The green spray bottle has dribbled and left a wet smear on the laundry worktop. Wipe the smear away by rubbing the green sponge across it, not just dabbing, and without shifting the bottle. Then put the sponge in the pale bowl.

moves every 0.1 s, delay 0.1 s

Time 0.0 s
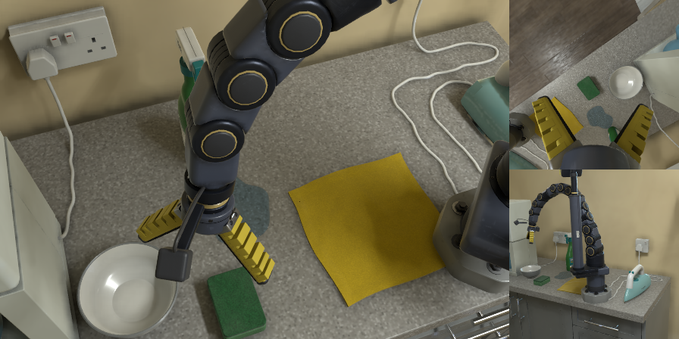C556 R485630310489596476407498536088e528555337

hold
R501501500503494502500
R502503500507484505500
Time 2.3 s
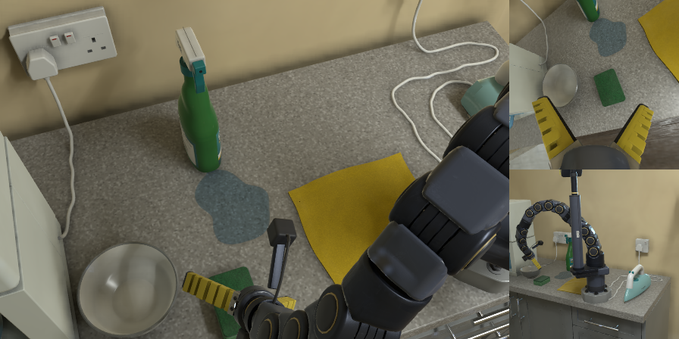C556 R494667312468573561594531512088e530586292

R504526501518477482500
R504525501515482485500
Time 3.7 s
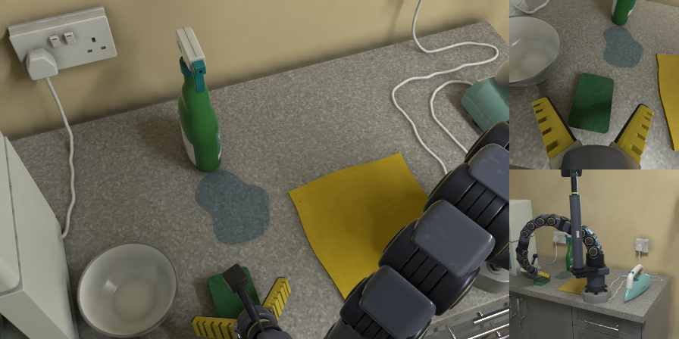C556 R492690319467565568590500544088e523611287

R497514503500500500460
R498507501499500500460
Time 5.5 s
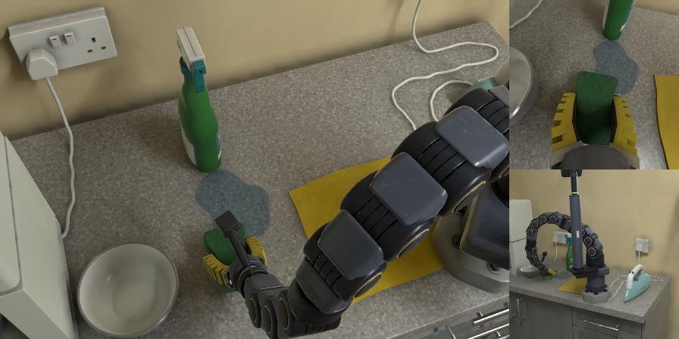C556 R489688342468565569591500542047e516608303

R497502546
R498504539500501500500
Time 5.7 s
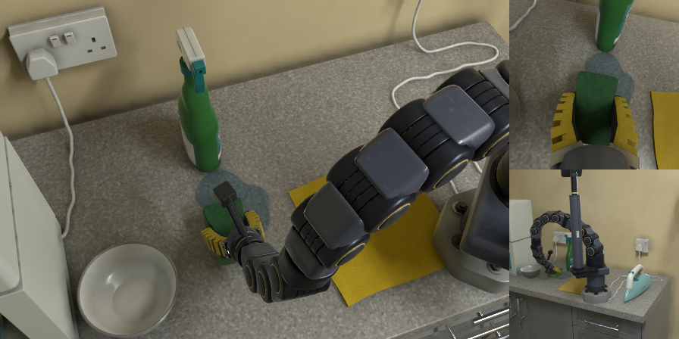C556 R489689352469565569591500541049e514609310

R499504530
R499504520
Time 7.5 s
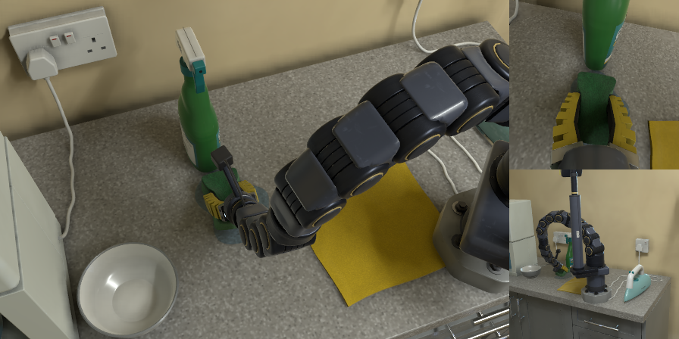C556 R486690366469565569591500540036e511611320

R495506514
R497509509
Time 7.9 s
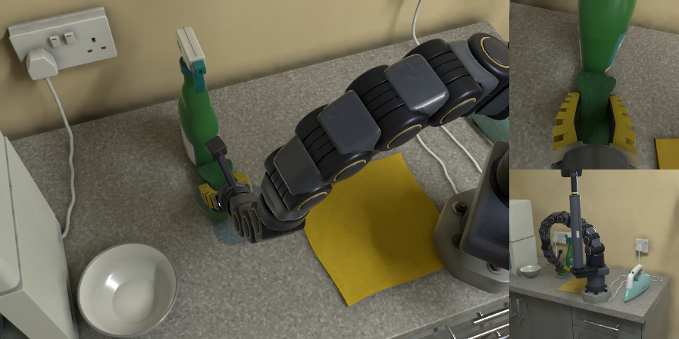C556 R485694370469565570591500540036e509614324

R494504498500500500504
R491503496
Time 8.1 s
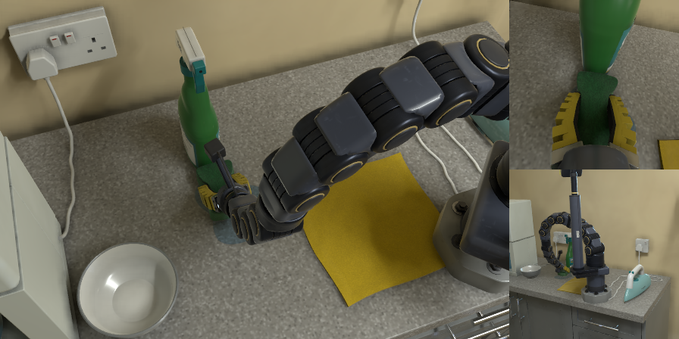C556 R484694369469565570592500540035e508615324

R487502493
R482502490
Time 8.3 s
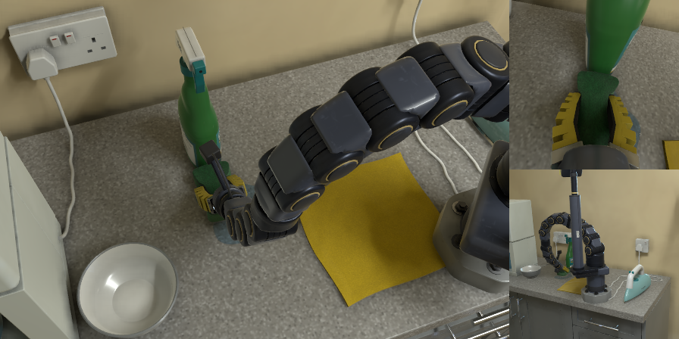C556 R481694368469565570592500540035e507615324

R480502488
R479501481
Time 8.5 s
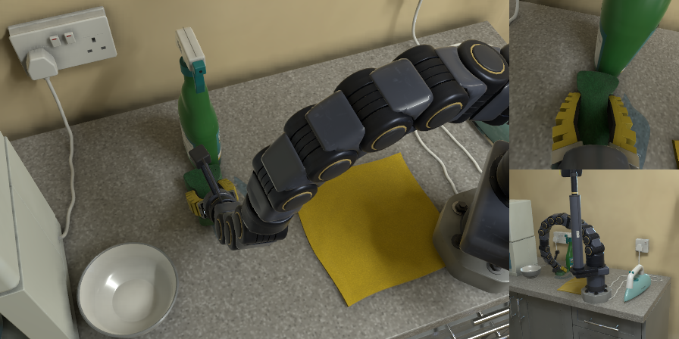C556 R477694366470565570592500540035e505615324

R481501474
R496502472
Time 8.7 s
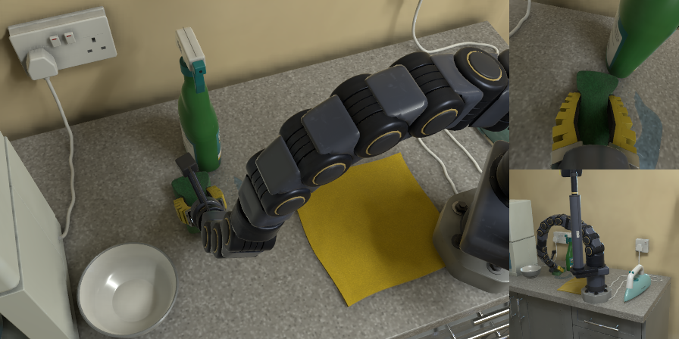C556 R472694359469565570592500540035e504616322

R512502472
R524501476
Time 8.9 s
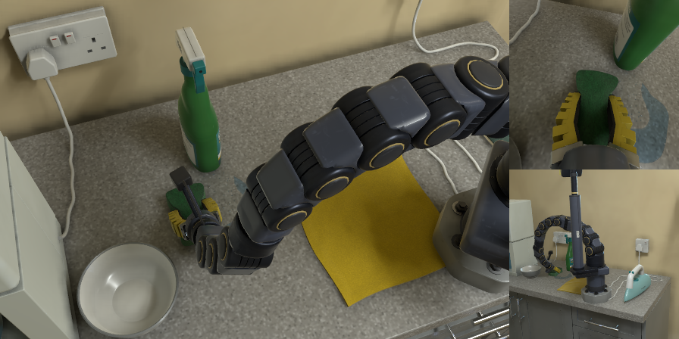C556 R476694354469565570591500541035e506616316

R530501481
R533502484
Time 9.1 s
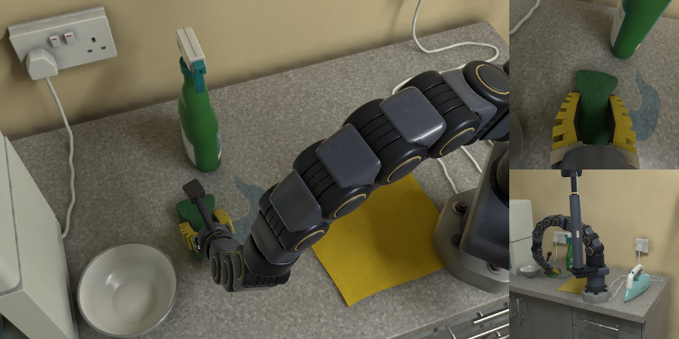C556 R483694350469565570591500541035e510615311

R533501486
R528501490
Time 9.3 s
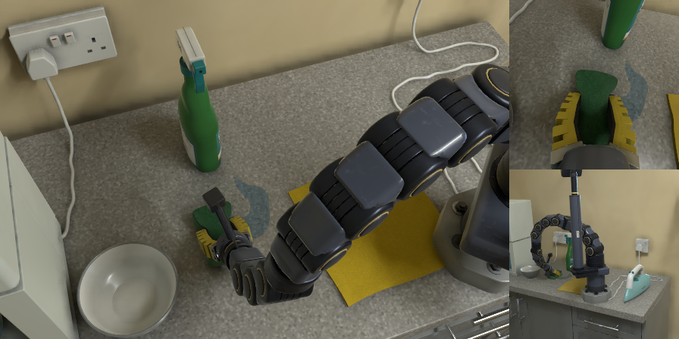C556 R490694347469565569591500541035e515615305

R523500494e512499488
R518492499
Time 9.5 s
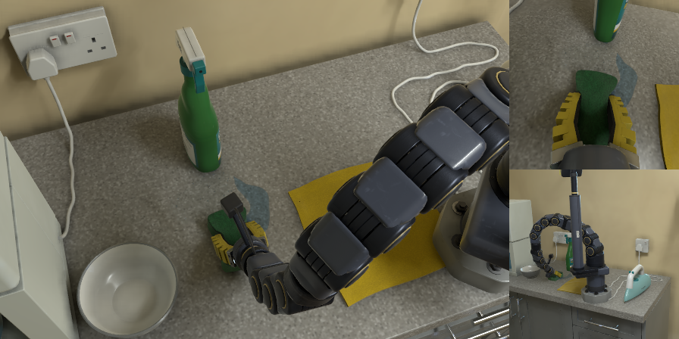C556 R493694346469565569591500541035e518614303

R516485504
R516488507
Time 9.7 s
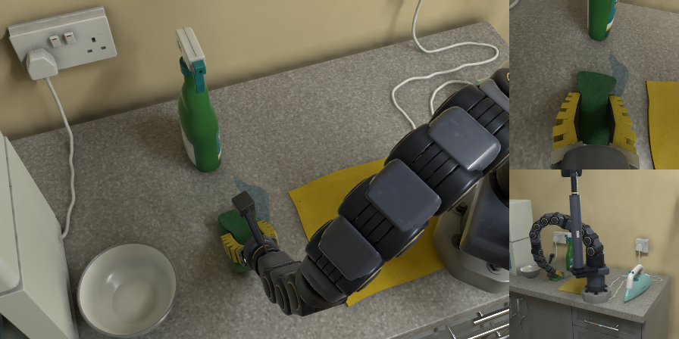C556 R497691347469565569591500541035e520611302

R516497507500500500506
R513509506
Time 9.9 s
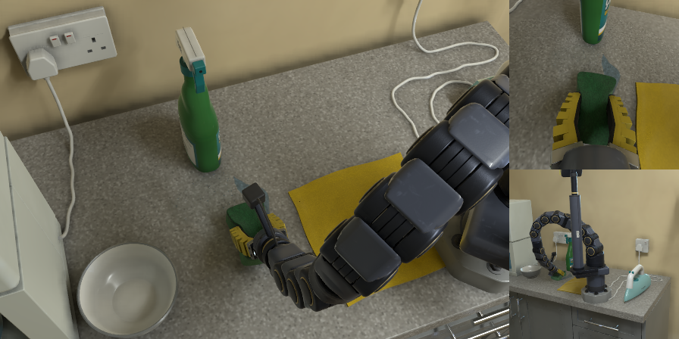C556 R500690348469565569591500541035e523611300

R508516505500501500500
R504511508
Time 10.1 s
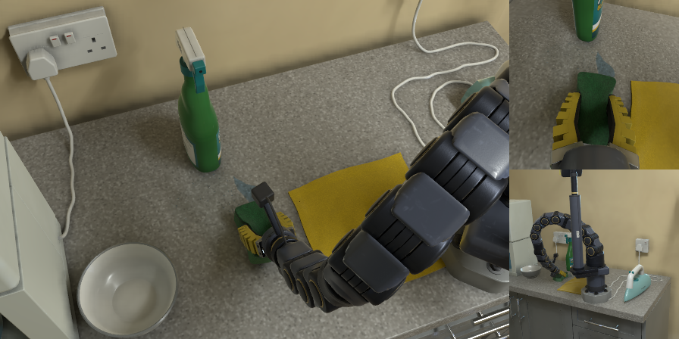C556 R502694349469565570591500540036e524615300

R503504514
R502502522
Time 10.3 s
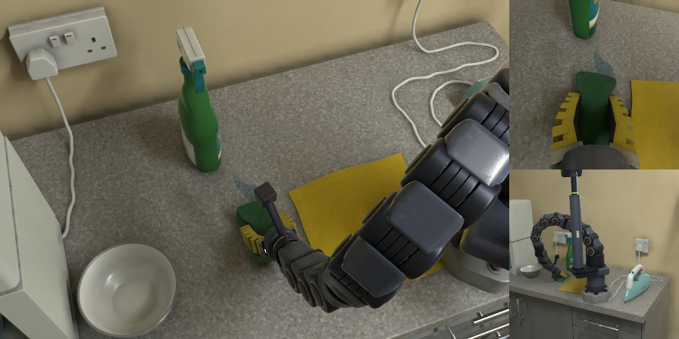C556 R503694353469565569591500540035e524616301

R501501529
R498501532
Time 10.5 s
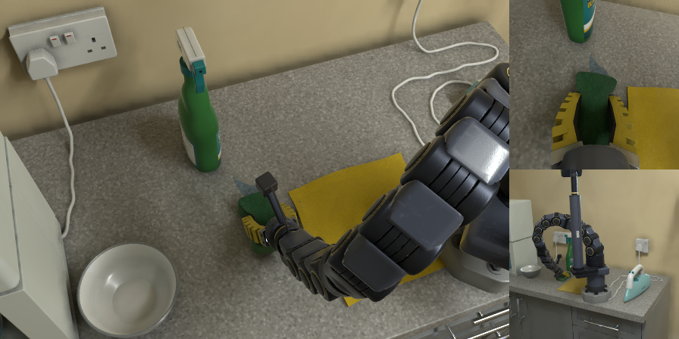C556 R503694360469565569591500540035e525617304

R496501532
R494500532
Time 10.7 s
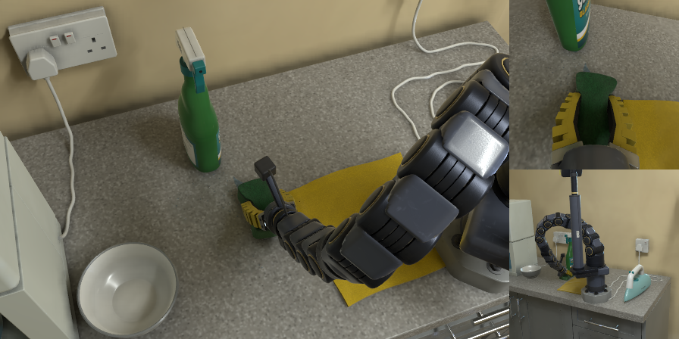C556 R502694365470565569592500540035e524619308

R493500532
R492501532e490503528
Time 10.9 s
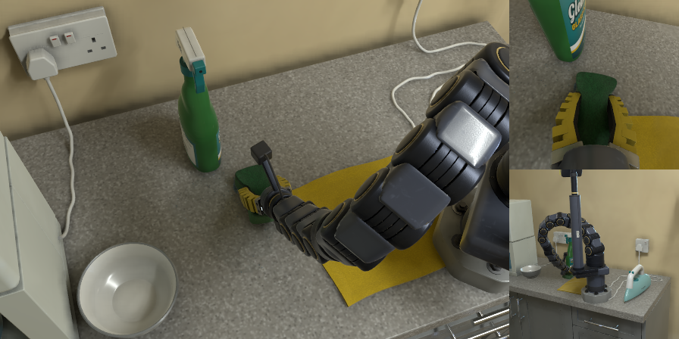C556 R501694371470565569592500540035e523620313

R492501530e486500531
R492501525e488500527
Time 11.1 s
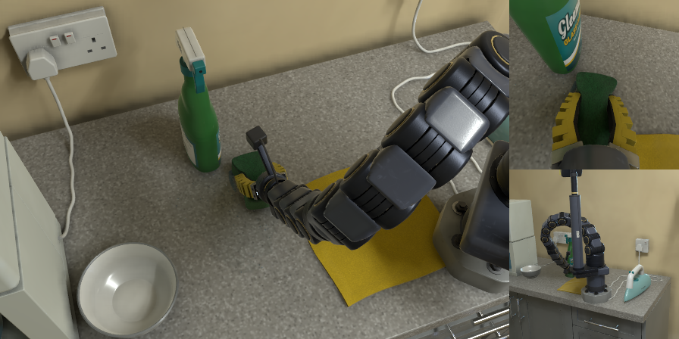C556 R499694378470565569592500540035e520619319

R493499519e492499520
R494492506
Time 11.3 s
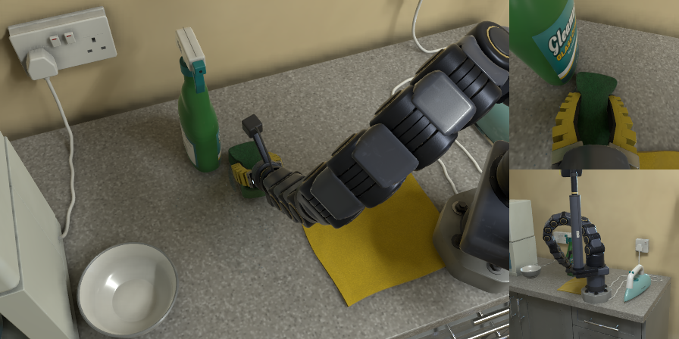C556 R497694382470565569592500540035e518619324

R494485493
R493488484
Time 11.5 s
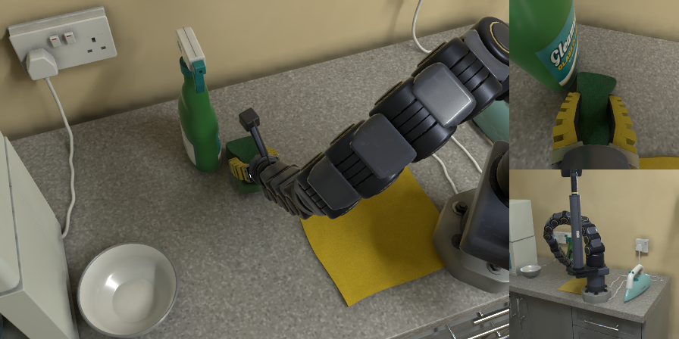C556 R496690380469565569591500540035e518616323

R494498482
R496509487
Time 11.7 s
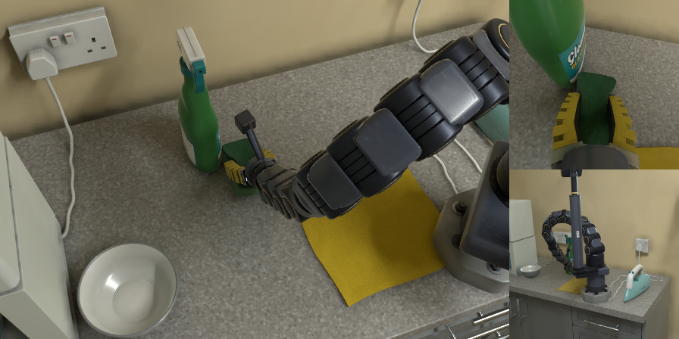C556 R495690377469565569591500540036e517614321

R498516491
R501512490
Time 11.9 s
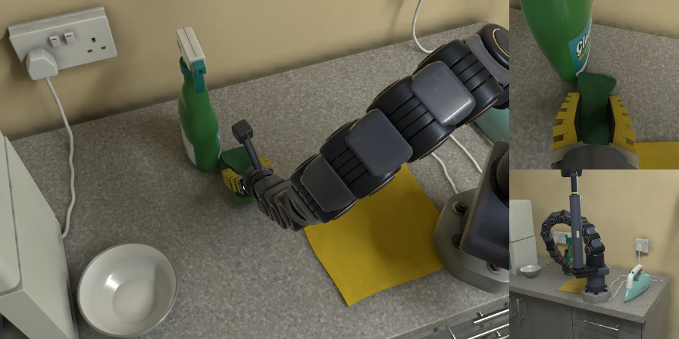C556 R494694374470565570592500540036e515616321

R504504486
R505502479
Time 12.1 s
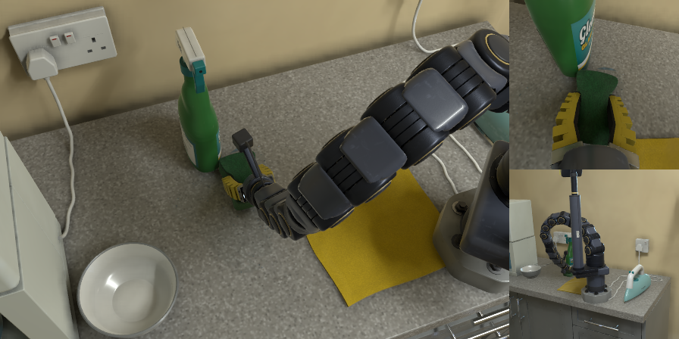C556 R495694372469565570591500540036e516617319

R504501472
R498501471
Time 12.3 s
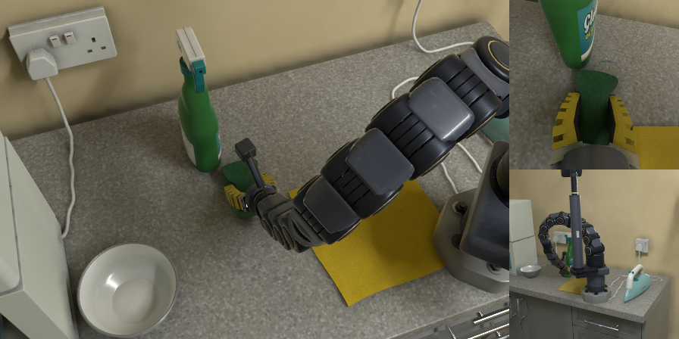C556 R496694366469565570592500540036e517617314

R490502473
R481502479
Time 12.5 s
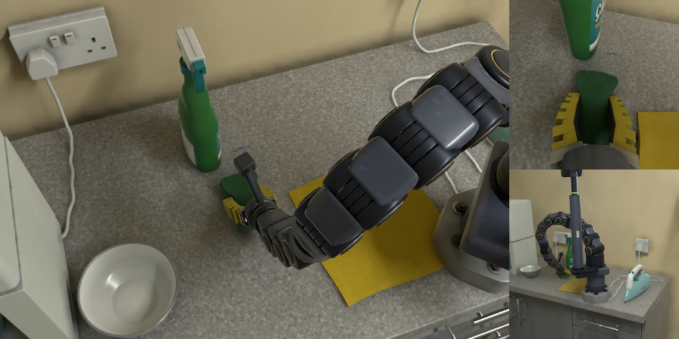C556 R494694361470565570592500540036e516616312

R474501486
R470502492
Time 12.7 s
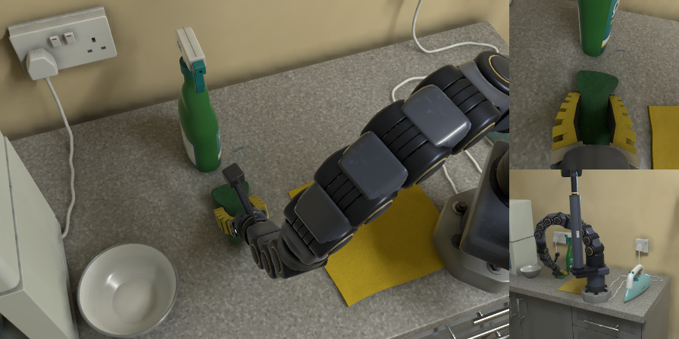C556 R488694358470565570592500540036e512615313

R469502497
R468501501
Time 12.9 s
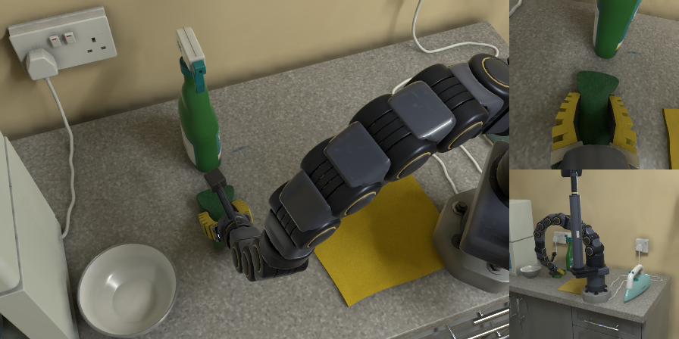C556 R482694357470565570592499540035e509615315

R468501504
R468501505
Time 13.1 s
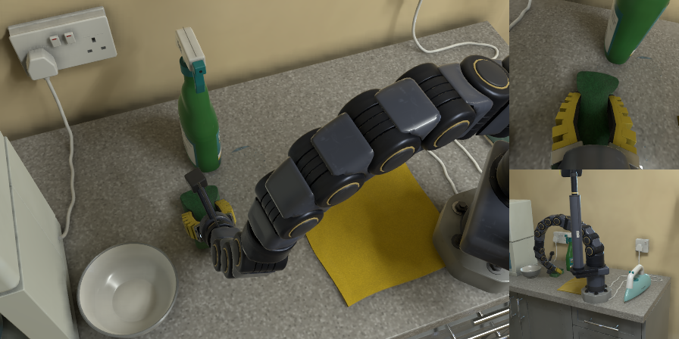C556 R473694358470565570592500540035e505616319

R469501506
R475502506499499500500
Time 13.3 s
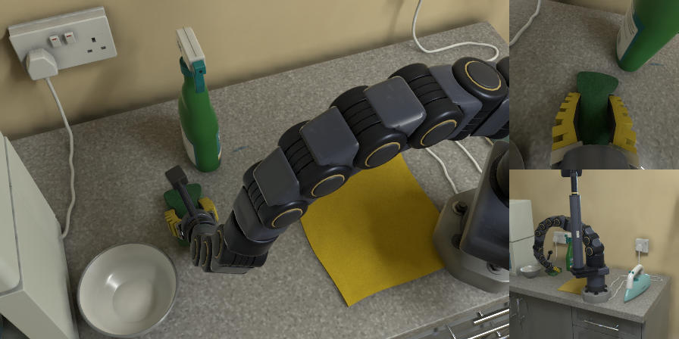C556 R467694359470565570592500540035e502617322

R480499505
R486490504
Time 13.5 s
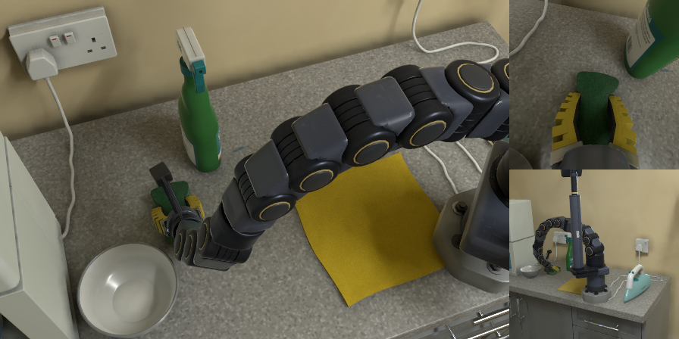C556 R464693360470565569592500540035e500617324

R492483502
R496486501
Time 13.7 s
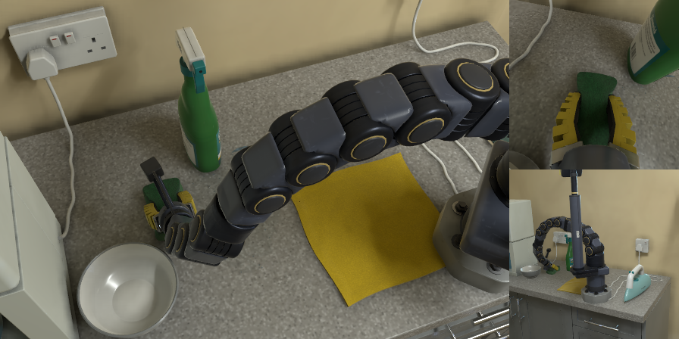C556 R462690361470565569592500540035e500614325

hold
hold
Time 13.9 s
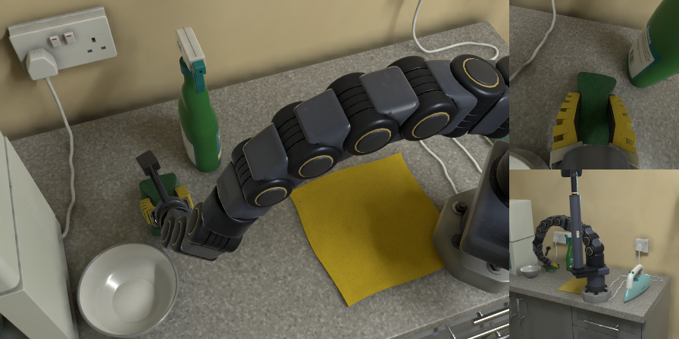C556 R462689361469565569592500540036e500613325

hold
hold
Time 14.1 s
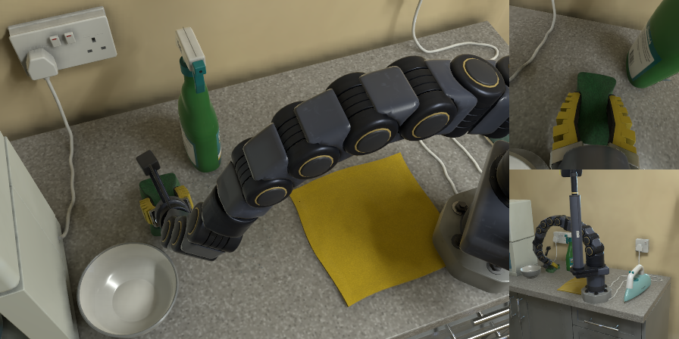C556 R462689361469565569592500540036e500613325

hold
R515500498
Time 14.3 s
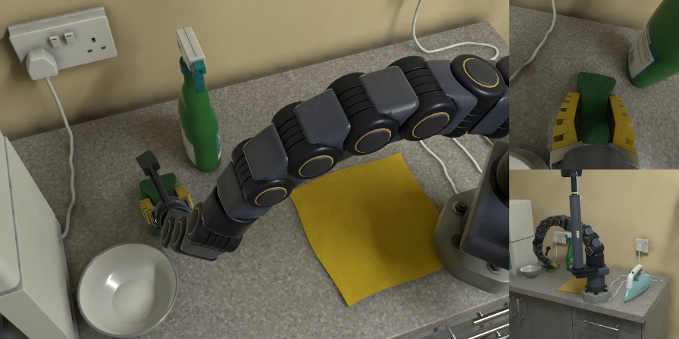C556 R463689361469565569591500540036e500613325

R531500497
R541500502
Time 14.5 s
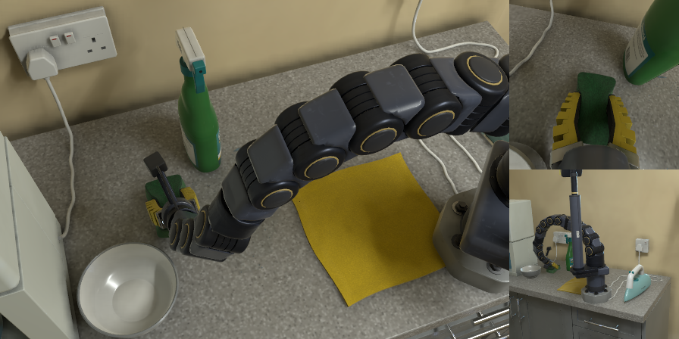C556 R469689360469565569591500541036e503612322

R545499508501501500500
R544499515
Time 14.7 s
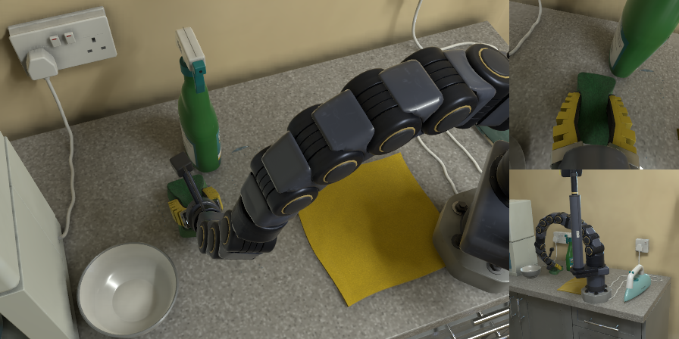C556 R479689361469565569591500541036e508610319

R542500522e520501495
R536500528
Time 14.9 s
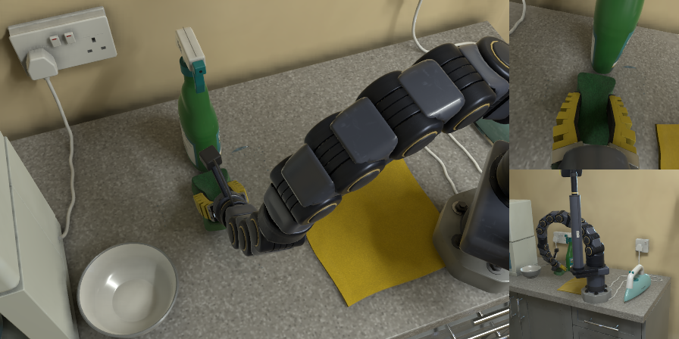C556 R488690365469565569591500541036e513611318

R530501534
R520502538
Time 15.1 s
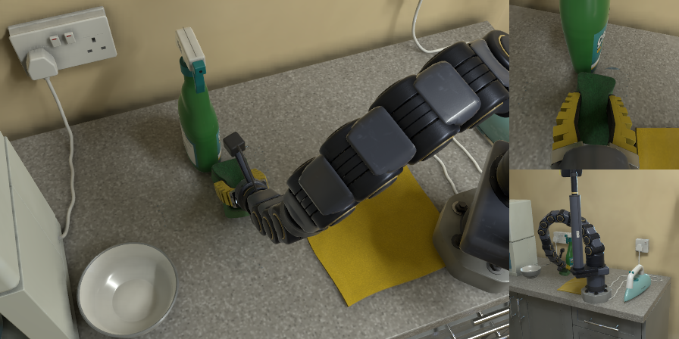C556 R495690372469565569591500541036e517613318

R511503538e508513518
R505503533e499508523
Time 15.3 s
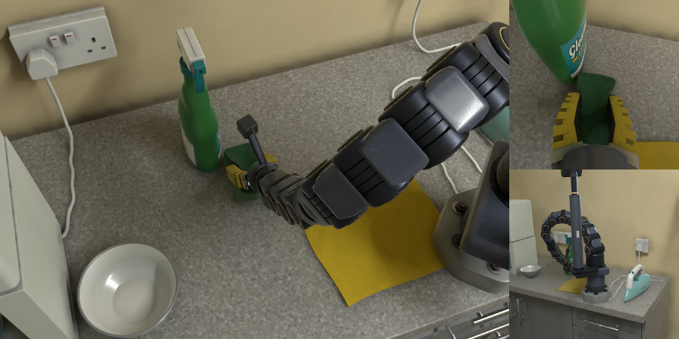C556 R497691381469565569591500541036e519616322

R500503525
R498507515
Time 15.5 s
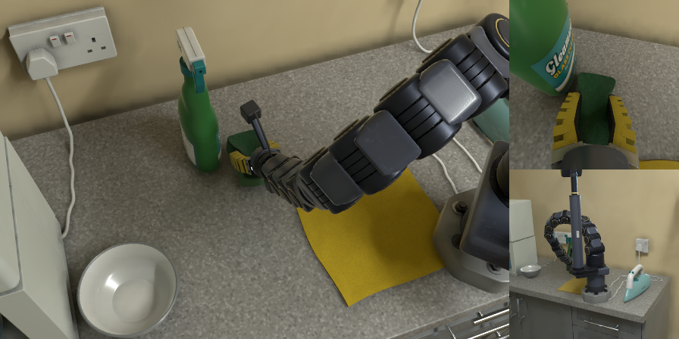C556 R497692388470565569592500540035e518617327

R499511505
R501509497
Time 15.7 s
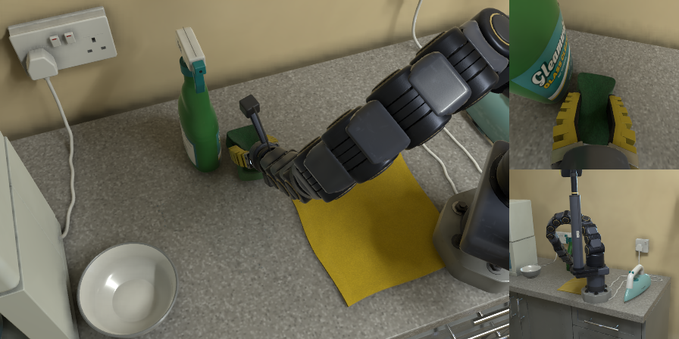C556 R497694388470565569591500540036e517619329

R502504492
R503502483
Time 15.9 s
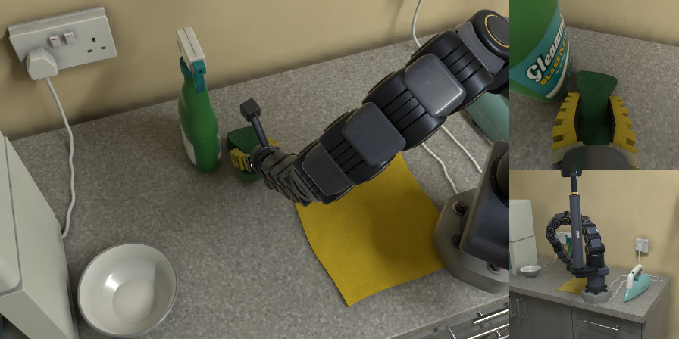C556 R497694387469565569591500540036e517619328

R504502475
R502501470500500500500
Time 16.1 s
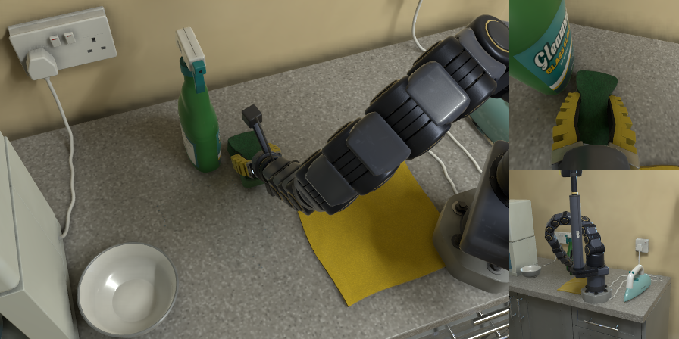C556 R498694382469565569591500541036e518619323

R499501467
R494501468
